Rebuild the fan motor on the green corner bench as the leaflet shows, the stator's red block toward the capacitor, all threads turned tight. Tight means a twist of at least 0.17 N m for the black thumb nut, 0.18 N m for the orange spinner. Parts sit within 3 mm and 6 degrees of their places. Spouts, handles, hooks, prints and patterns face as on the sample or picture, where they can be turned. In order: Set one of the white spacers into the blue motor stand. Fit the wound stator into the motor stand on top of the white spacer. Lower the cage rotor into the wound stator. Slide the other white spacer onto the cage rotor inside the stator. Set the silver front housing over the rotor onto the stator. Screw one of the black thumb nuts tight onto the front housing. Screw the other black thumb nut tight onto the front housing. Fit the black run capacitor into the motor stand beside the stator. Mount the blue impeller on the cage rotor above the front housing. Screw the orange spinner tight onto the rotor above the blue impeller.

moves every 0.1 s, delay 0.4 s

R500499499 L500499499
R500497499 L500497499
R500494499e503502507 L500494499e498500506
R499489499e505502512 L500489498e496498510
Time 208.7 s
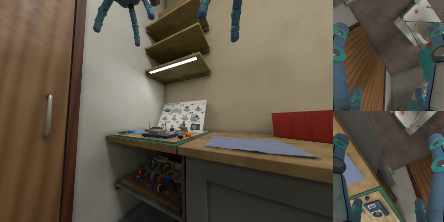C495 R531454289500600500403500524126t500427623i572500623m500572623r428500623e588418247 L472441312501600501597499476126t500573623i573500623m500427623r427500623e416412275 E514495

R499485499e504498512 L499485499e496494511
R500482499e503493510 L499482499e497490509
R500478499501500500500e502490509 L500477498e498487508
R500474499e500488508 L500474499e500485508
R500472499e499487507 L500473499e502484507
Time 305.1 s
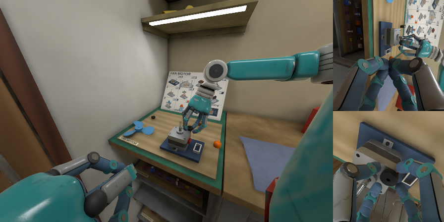C524 R521559342468594490568516429033t500477623i523500623m500523623r477500623e607501324 L482539277522547586446433551003t500508622i507500622m500492623r493500622e430550184 E456524

Rt500505500i496500500m500496500r504500500
R500498500499501499500i495500500m500495500r505500500
R500498500499503498500t500506500i495500500r505500500
R499499500498508498500t500506500i495500500m500495500r505500500
R500499499496515498500t500506500i495500500m500495500r505500500
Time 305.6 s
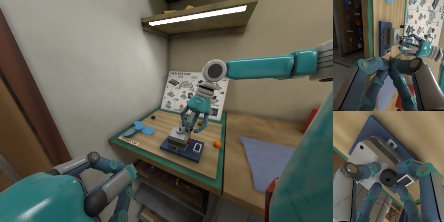C524 R521559342470595491581521445033t500477623i523500623m500523623r477500623e606499325 L482539277522547586446433551003t500508622i507500622m500492623r493500622e430550184 E456524

R501499499492531496500t500500499i499500500m500499500r506500500
R500500499487547495500t500504498i494500498m500495498r505500498
R500500499485555495500t500509495i489500494m500489494r511500494
R501500499485556495500t500512494i483500491m500483491r516500490e498513495
R500500499485556495500
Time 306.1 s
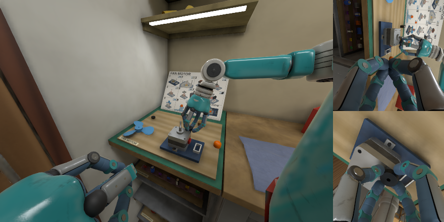C524 R521558342472596492570515430022t500483624i519500624m500519624r482500624e606500325 L482539277522547586446433551003t500508622i507500622m500492623r493500622e430550184 E456524

R500499498484557495500
R500499498484557496500
R500499498485557496500r515500492
R500499498485557496500
R499498498484557496500
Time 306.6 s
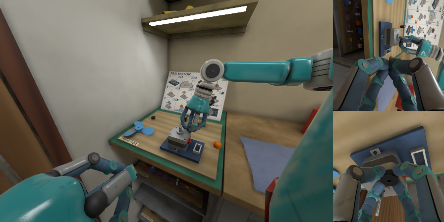C524 R521559343473596492479486403020t500485622i518500623m500518623r484500623e605505324 L482539277522547586446433551003t500508622i507500622m500492623r493500622e430550184 E456524

R499498498484557496500t500509496m500482490r514500493e496517493
R499498498484556497500
R498498498484556497500
R498499498484557497500t500508497i483501491r512501495
R498498498485557497500
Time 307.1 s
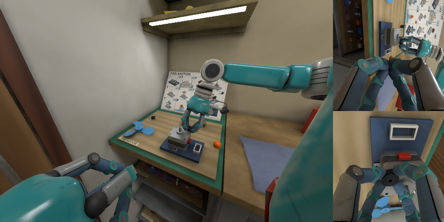C524 R521559343474596492407473477020t500486622i518500623m500519624r485500622e604511321 L482539277522547586446433551003t500508622i507500622m500492623r493500622e430550184 E456524

R498498499485557496500
R498498499485557497500t500509496i482501490m501482490r511501496
R498499500485557497500e490521489
R498499500485557497500i482501490m501483491r510501497
R499498500485557497500i482501490m501484492r510501497e491516491
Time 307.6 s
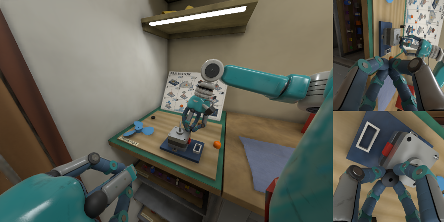C524 R522559342474596492434488574020t500485622i518500624m500518623r486500621e601519317 L482539277522547586446433551003t500508622i507500622m500492623r493500622e430550184 E456524

R499498500485557497500t500510495i482501490m502484492r510501497e497507496
R499499500485557497500i482501490m502484492r510501497e498504497
R499499501485557497500t500511495i482501490m502485493r510501497e499502498
R500499501485557496500i482501490m502485493r511501496
R500499500485557496500i483501490m502486493r511501495
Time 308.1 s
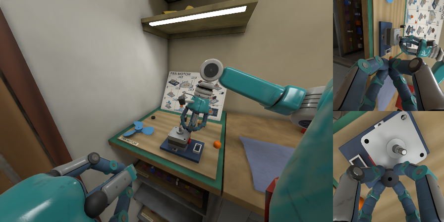C524 R521559342474596492532517593020t500484623i518500624m500517622r485500621e597528313 L482539277522547586446433551003t500508622i507500622m500492623r493500622e430550184 E456524

R500499500486553497500m502486494
R500499500491534498500t500512494m502486494
Rm502486494r512500494
Ri484500492m502486494
Rm502486494
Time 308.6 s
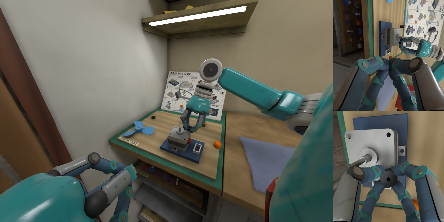C524 R521559342474596491595527513020t500483624i517500623m500517621r484500623e594532311 L482539277522547586446433551003t500508622i507500622m500492623r493500622e430550184 E456524

R501499500t500509495i488500494m502489496r510500496
R501499500500499503500t500503499i496500499m501496499r503500499
R501499500500497505500t500499500i501500500m500501500r499500500
R501499500502489506500t500498500i502500500m500502500r498500500
R501500500505479507500t500497499i503500499m500503500r497500499
R501500500511465508500t500496499i504500499m500504500r496500499
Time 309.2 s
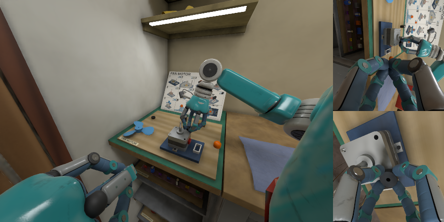C524 R521559342473596491596526493020t500483624i517500622m500517622r484500623e592535309 L482539277522547586446433551003t500508622i507500622m500492623r493500622e430550184 E456524

R501499500515453509500t500495499i505500500m500507501r495500500
R500499499518447509500i503500501
R500499499519446507500t500498500m500502501
R500499500520446506500m500500501
R500498500520446507500
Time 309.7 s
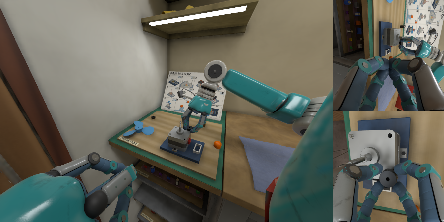C524 R521559342465593490587536534028t500479623i521500622m500520622r480500622e596533308 L482539277522547586446433551003t500508622i507500622m500492623r493500622e430550184 E456524

R500499500520446507500
R500499499520446506500
R500499499521446506500
R500498500520446507500
R501498500520446506500e504490505
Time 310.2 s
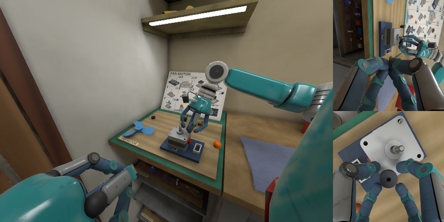C524 R521559342463592488511517598035t500476623i523500623m500524623r477500623e602525312 L482539277522547586446433551003t500508622i507500622m500492623r493500622e430550184 E456524

R501499500520446506500
R500499499520446506500
R500498500520447507500
R500499499520446507500
R500499499520446506500
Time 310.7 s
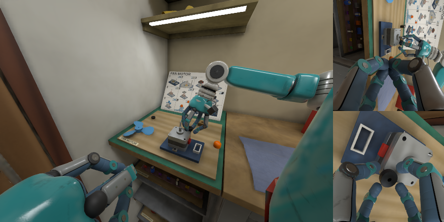C524 R521559342464593489424478562034t500476623i523500623m500524623r477500623e605517316 L482539277522547586446433551003t500508622i507500622m500492623r493500622e430550184 E456524

R500499500521446506500
R500499500520447506500e502493503
R501499499520447507500
R501498500520446507500
R500499500521446506500
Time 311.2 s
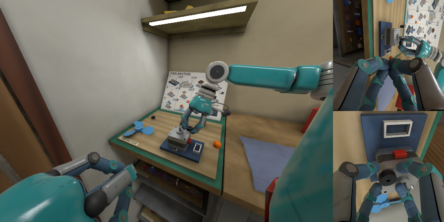C524 R521559342464592488412462472034t500476623i523500623m500524623r477500623e607511319 L482539277522547586446433551003t500508622i507500622m500492623r493500622e430550184 E456524

R500499500521446506500
R500498500520446505500
R500498499520446503500e497494505
R500499500520446502500
R499499499518449500500
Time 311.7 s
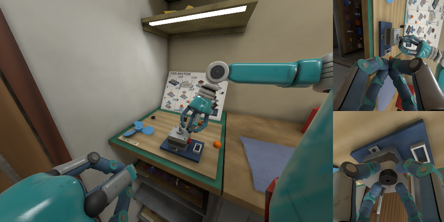C524 R521559342464593489493486401034t500476623i523500623m500524623r477500623e608506321 L482539277522547586446433551003t500508622i507500622m500492623r493500622e430550184 E456524

R500499500512468500500
R500498500505488500500
hold
hold
R500499500499502500500t500505500i496500500m500496500r503500500
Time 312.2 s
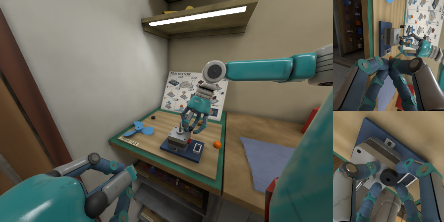C524 R521559342470595490576518438034t500476623i523500623m500524623r477500623e606502324 L482539277522547586446433551003t500508622i507500622m500492623r493500622e430550184 E456524

R500499500499503499500i495500500m500495500r504500500
R501499500498507498500t500506500i495500500r504500500
R501499499496515497500t500506500i495500500m500495500r504500500
R500499499492531496500t500505500i495500500m500495500r504500500
R500499500488547495500t500500499i499500500m500495500r505500500
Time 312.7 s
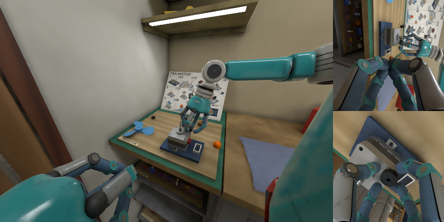C524 R521559342470595491578519440031t500478623i522500623m500522623r478500623e606501324 L482539277522547586446433551003t500508622i507500622m500492623r493500622e430550184 E456524

R500500499485555495500t500502499i498500499m500499499r501500500e499512496
R500500499485556495500t500506497i492500496m500492496r506500497
R501500500485556495500t500510496i486500493m500488493r511500494
R500500499485557496500t500512494i482500491m500483491r516500491
R500499499485557496500t500508497i488500495m500487494r510500495e498515493
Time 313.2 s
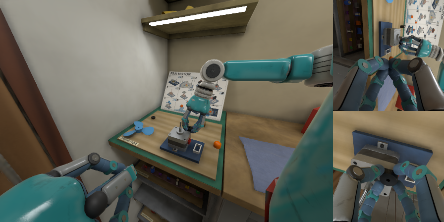C524 R521559342473596492537502407023t500482624i519500624m500518624r482500624e605503324 L482539277522547586446433551003t500508622i507500622m500492623r493500622e430550184 E456524

R500499499484556496500t500508497i487500494r510500495
R500499499484556496500t500509497i486500494m500485493r512500495
R500499499484556496500t500510496i484500492m500482491r513500494
R499499499484557496500i483500492m500481490
R499499499484557496500i483500491m500481489
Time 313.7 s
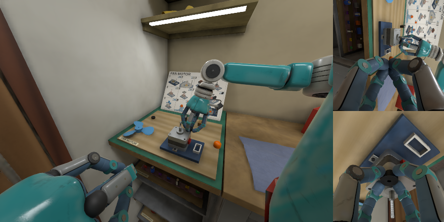C524 R521559343473596492439477424020t500485622i517500623m500518624r483500622e604509322 L482539277522547586446433551003t500508622i507500622m500492623r493500622e430550184 E456524

R499499499484557496500e494518492
R499499499484556496500i482501490r511501495
R499499499485556496500i482501490m501482490r511501496
R499499500485556496500
R499498500485557497500t500509496i483501491m501484492r508501498
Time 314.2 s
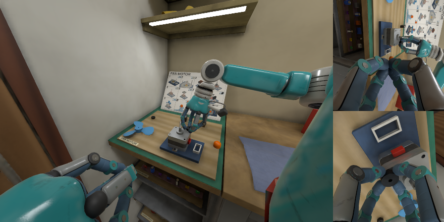C524 R521559342473596492406476522020t500485623i517500624m500518624r485500621e603516319 L482539277522547586446433551003t500508622i507500622m500492623r493500622e430550184 E456524

R499498500485557497500t500511495i481501489m501483491r509501497e490520488
R499499500485557497500i481501489m501483491r509501498e492515491
R499499500484557496500i481501489m501483492r509501498e496507496
R500499500485556496500i481501489m502484492r508501498e500500500
R500499500485556497500t500510495i483501491m502487494r506501499e500502498
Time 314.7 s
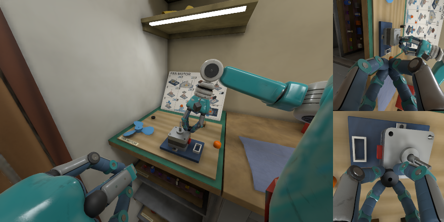C524 R521559342474596492472500596020t500484623i518500624m500517623r485500620e599525315 L482539277522547586446433551003t500508622i507500622m500492623r493500622e430550184 E456524

R500499500485556497500i485501492m502488495r505501499e501500499
R500499500485556496500t500510495i485501492m502489496r505501499
R500499500485557496500t500511494i484501491m502488495r508501497e492511493
R500499500486553497500t500513493i483501490m502487494r510501496
R500499500491534498500i483500490m502486494r511501495
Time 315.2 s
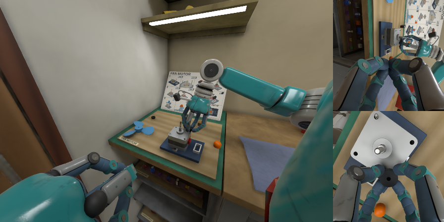C524 R521559342473596492568525569020t500483624i518500624m500516622r484500622e597529312 L482539277522547586446433551003t500508622i507500622m500492623r493500622e430550184 E456524

Rm502486494
Rt500511494i485500492m502488495r509500496
R501499500500500501500t500510495i488500494m502491497r507500497
Rt500507497i490500496m501493498r505500498
R501499500500499503500t500503499i497500499m500497500r502500500
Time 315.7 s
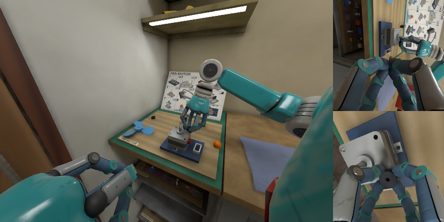C524 R521559342474596491596526492020t500483624i517500623m500516621r483500623e593533310 L482539277522547586446433551003t500508622i507500622m500492623r493500622e430550184 E456524

R501499500500496505500t500499500i501500500m500501500r499500500
R501499500502489506500t500498500i502500500m500502500r498500500
R501500500505479507500t500497499i503500499m500503500r497500499
R500500500511465508500t500496499i504500499m500504500r496500499
R500499500516453510500t500495499i505500500m500507501r495500500
R501499499518447509500t500497499r497500500
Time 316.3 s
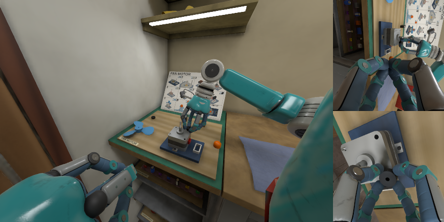C524 R521559342470595490595530496023t500481625i518500623m500517622r482500623e593534309 L482539277522547586446433551003t500508622i507500622m500492623r493500622e430550184 E456524

R501499499519446507500i502500501r498500501
R500499500520446506500m500500501
R500499500521446506500
R500498499521446507500
R500498499520446507500
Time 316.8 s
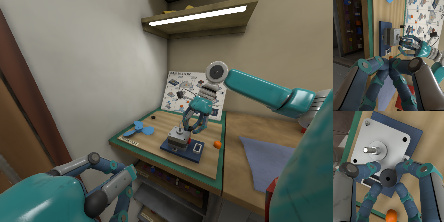C524 R521559342463592489565534568034t500476623i523500623m500524622r477500623e600529310 L482539277522547586446433551003t500508622i507500622m500492623r493500622e430550184 E456524

R500499500520446506500e504489506
R500499500521446506500
R500499500521446506500
R500499499520446506500
R500498500520446506500
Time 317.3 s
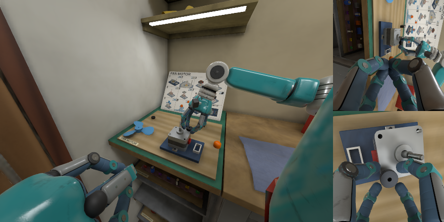C524 R521559342463592488472501596034t500476623i524500623m500523623r476500623e604521314 L482539277522547586446433551003t500508622i507500622m500492623r493500622e430550184 E456524

R500498500520446506500e503491504
R500499500520446507500
R501499499520446507500
R501499500521447506500
R500499499521447506500
